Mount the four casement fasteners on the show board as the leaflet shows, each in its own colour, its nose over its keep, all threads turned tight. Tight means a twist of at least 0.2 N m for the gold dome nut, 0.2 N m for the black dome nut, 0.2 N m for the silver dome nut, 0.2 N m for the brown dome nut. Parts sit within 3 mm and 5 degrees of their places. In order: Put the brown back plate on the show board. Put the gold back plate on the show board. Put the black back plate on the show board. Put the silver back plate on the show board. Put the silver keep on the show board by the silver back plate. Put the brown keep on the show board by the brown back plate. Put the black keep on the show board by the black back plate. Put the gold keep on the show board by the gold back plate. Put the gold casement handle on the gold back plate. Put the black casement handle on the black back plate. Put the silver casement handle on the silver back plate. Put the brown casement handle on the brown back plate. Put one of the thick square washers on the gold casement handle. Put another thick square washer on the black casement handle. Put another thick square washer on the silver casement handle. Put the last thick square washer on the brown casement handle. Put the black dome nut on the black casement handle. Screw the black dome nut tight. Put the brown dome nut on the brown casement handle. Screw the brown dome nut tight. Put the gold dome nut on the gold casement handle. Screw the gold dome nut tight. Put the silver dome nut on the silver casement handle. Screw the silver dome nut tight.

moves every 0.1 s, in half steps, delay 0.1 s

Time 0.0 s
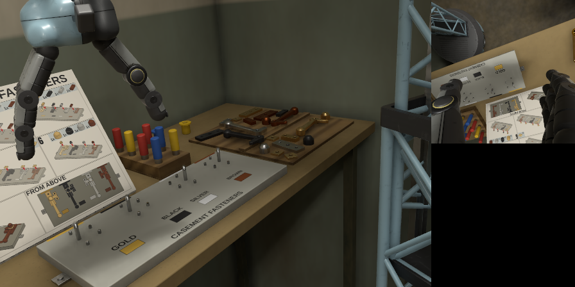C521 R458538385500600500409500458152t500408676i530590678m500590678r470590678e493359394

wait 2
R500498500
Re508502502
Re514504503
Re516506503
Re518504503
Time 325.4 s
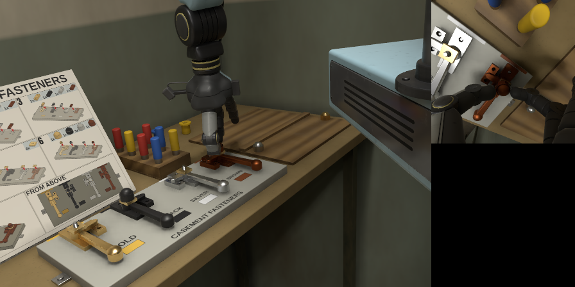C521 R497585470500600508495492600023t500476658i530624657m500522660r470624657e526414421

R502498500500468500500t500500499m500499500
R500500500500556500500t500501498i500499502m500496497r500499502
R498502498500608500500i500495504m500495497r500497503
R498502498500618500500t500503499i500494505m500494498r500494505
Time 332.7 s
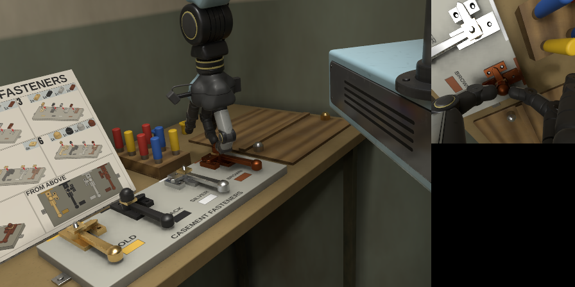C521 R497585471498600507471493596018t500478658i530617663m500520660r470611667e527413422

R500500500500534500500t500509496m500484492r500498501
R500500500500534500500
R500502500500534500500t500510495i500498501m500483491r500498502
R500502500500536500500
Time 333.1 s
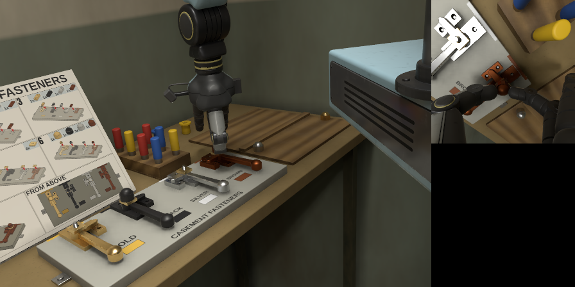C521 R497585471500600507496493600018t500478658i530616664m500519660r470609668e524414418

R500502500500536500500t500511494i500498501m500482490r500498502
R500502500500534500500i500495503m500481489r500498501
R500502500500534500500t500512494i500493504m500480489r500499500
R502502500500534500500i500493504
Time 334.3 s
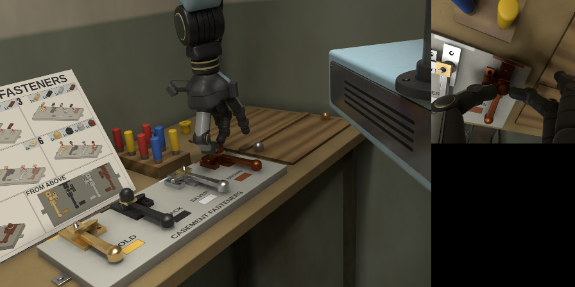C521 R497585470503600506539493592018t500478658i530602673m500520661r470602673e518416413

Rt500516490i500498501m500473483r500498501
hold
Rt500509495m500484491
Rt500501500i500501500m500498500r500501500
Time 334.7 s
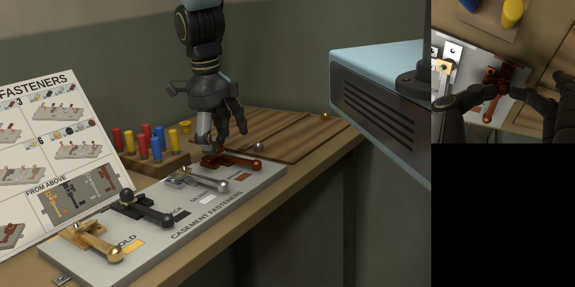C521 R497585471503600506539493592019t500478658i530601673m500520661r470601673e518416413

Rt500499500m500501500
hold
Rt500498500m500502500
Rt500498500m500502500
Rt500498500i500502499m500502500r500501499
Ri500511493r500510494
R506494504500498500500t500498500i500516490m500502500r500516490
R515480511500492500500t500496500i500516489m500503500r500518488
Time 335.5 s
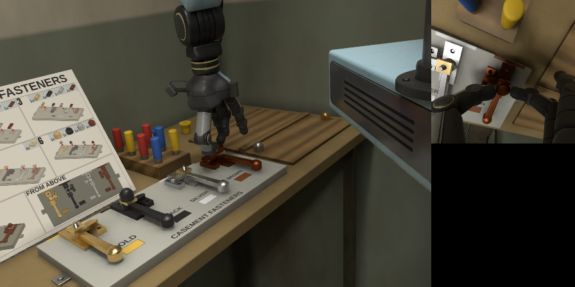C521 R497585471503600506539493592023t500476658i530607670m500522661r470606670e518416413

R532472526500484500500i500512491r500513491
R555476545500476498500i500508494r500508494
R576488561500468498500i500505496m500501499r500504496
R590494574498460498500i500502498r500502498
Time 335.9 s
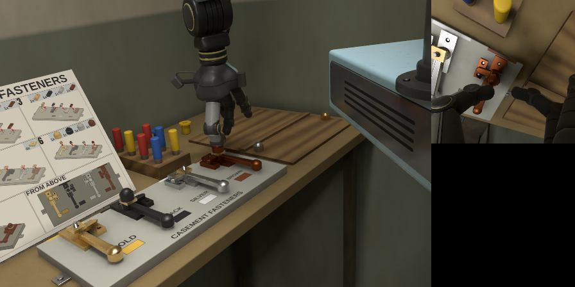C521 R505581477503600507526492596029t500472658i530623658m500525661r470623658e527412419

R599496580498456496500r500502498
R603498582500456496500r500505496
R603500582500456498500i500501499
R605500583500456498500r500502498
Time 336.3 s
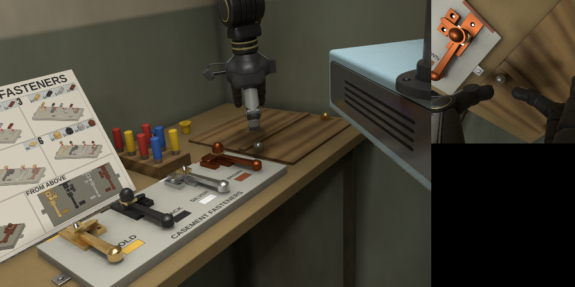C521 R525580493503600507495493600030t500472658i530624657m500525660r470624658e543411435

R605500585500456498500
R603500582502456496500
R601500582502456496500
R603500582502456498500
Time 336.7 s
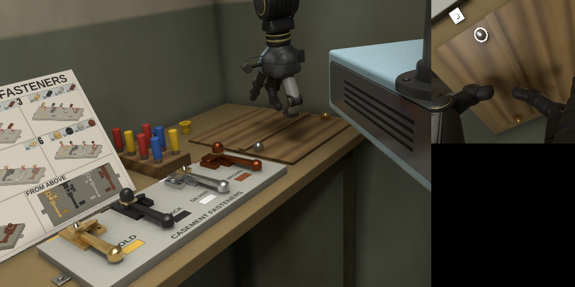C521 R546580511502600508464493593030t500472658i530624657m500525660r470625657e561413447

R599502582502456498500
R594504576502460498500
R580510563502466498500
R565516552502472498500
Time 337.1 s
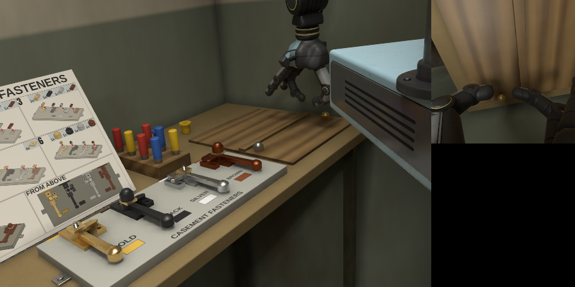C521 R565581526501600509438493578030t500472658i530625657m500525660r470625657e580418457

R550522539502476500500
R530526526502482500500
R517522513502490500500
R506514504
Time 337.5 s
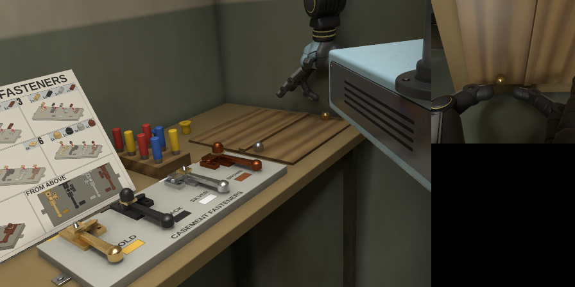C521 R574586534499599510426493567030t500472658i530625657m500525660r470625657e588423462

R502504502502498500500
hold
hold
hold
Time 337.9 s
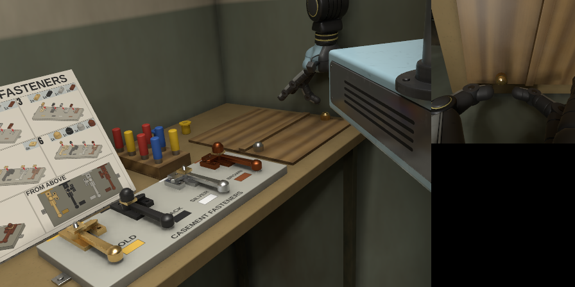C521 R575587534499599511425492566030t500472658i530625657m500525660r470625657e588423462

R498514498
R500528498
R500536498
R500532500500500498500
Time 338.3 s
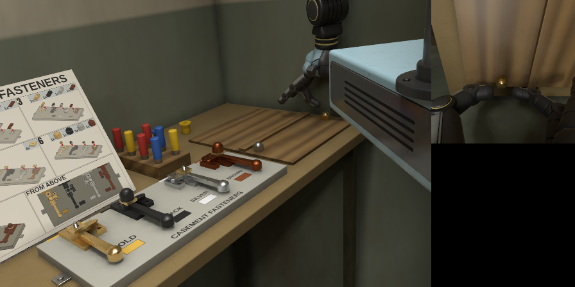C521 R575591534499599511425492566030t500472658i530625657m500525660r470625657e588426464

R500522500
R500514500
R500508498
hold
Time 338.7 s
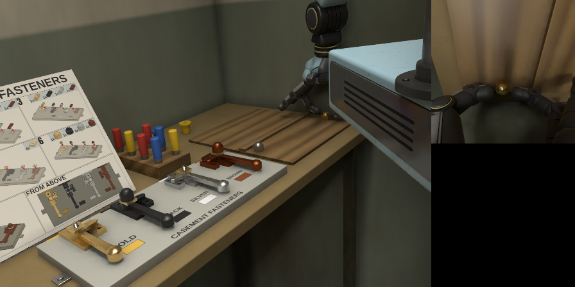C521 R575595534500599511425493566030t500472658i530625657m500525660r470625657e586428466

hold
Rt500502500m500499500
Rt500505500m500495500
Rt500505500
Rt500504500m500495500
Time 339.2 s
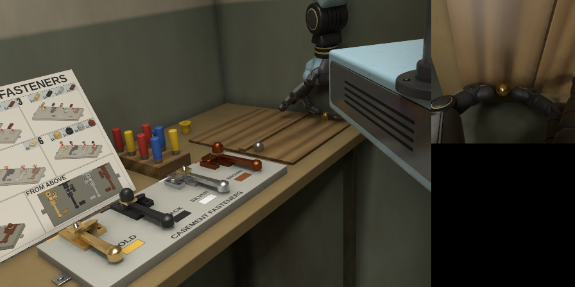C521 R575595534500599511425493566025t500475658i530625657m500523660r470625657e586428466

Rt500503500m500495500
Rt500503500m500495500
Rt500499499m500498499
Rt500501498i500496504m500496497r500496504
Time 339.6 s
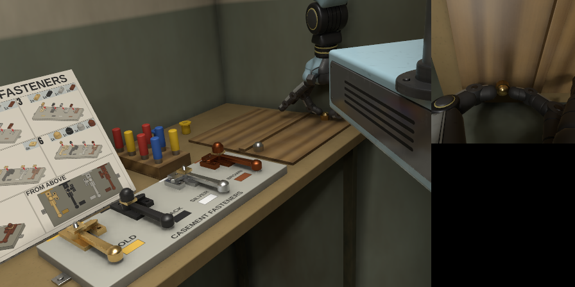C521 R575595534500599511425493566019t500477658i530625657m500519661r470625657e586428466

Ri500493506r500494505
R500498500t500504499m500494498r500494505
R500496500t500504499i500495504r500495504
R500494500t500505498i500494504m500493497r500493505
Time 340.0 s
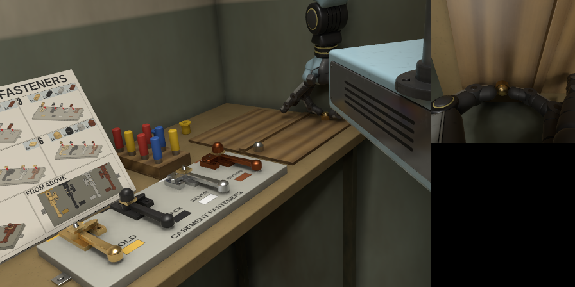C521 R575595534500599511425493566019t500477658i530618663m500519660r470618662e586428466

R500492500t500505498i500494505m500492496r500492505
R500486500t500506498i500493505m500491496r500492505
R500480500t500506497i500494504m500490495r500492505
R500476500t500507497i500497502m500489495r500493504
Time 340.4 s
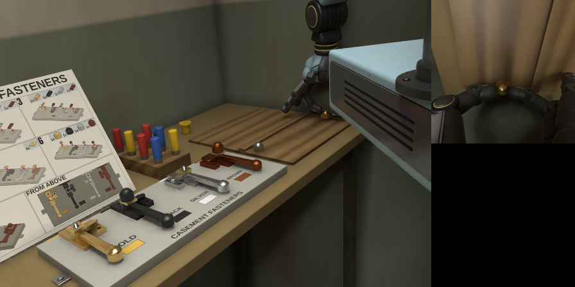C521 R575592534500599511425493566019t500477658i530610669m500519660r470609669e587426465

R500474500i500496502m500488494r500492504
R500480500t500508496i500495503m500487494r500493504
R502488500i500494503r500494503
Ri500494503r500494503
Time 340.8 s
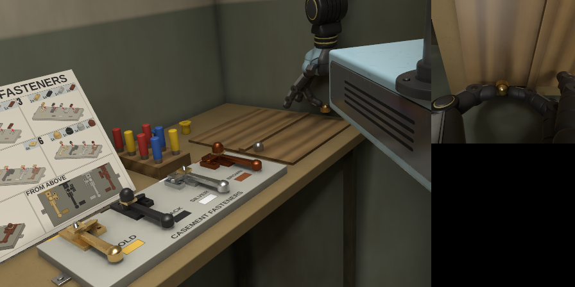C521 R575588534500599511425493566019t500477658i530604672m500519661r470600674e587424463

R500498500i500494503
Ri500494503r500497502
hold
R500496500500498500500i500496502
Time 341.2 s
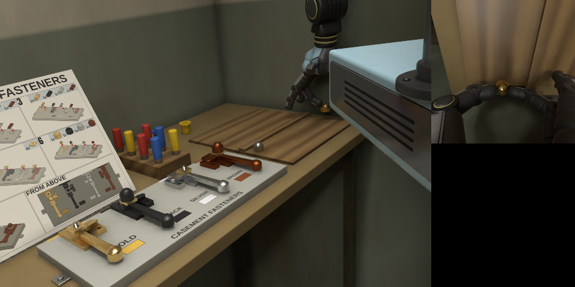C521 R575588534500599511425493566019t500477658i530597675m500519661r470596676e587424463

R496478496500488500500
R489456489500474500500
R470442470498458502500
R447446447498444502500
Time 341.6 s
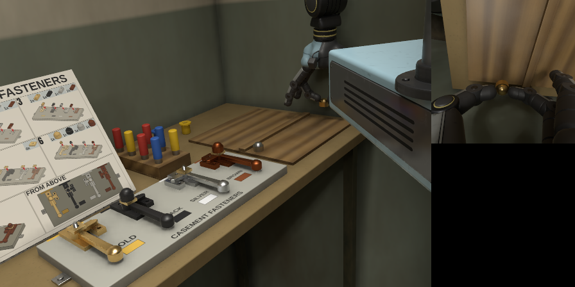C521 R572581531498599510415493553019t500477658i530595676m500519661r470595676e591418459

R422460427498432500500
R407476412498424500500
R398490406498422500500
R398496406498422500500
